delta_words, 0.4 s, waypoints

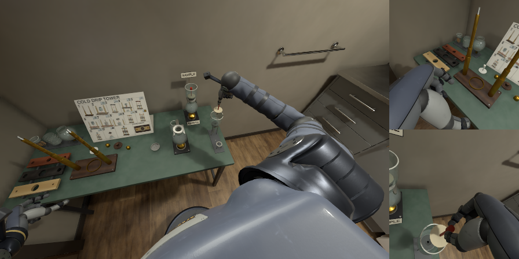R 143 482 566, -14 99 5, 43 1 90, 3, tips 16 33 125, 18 56 126, 6 45 63, -10 43 56, -22 42 51. L -511 535 84, 15 77 62, 97 0 -23, 49, tips 15 -3 125, 15 -90 125, 6 -44 74, -10 -40 66, -21 -39 59. Head -33 53. Camera 802, 0 80 60, 100 0 0

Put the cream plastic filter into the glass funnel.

R left 1 down 63 away 4 tipaway 0 close 3t504517495i501483493m500500500r500500500l501499500 L right 1t500500500i500500500m500500500r500500500l500500500
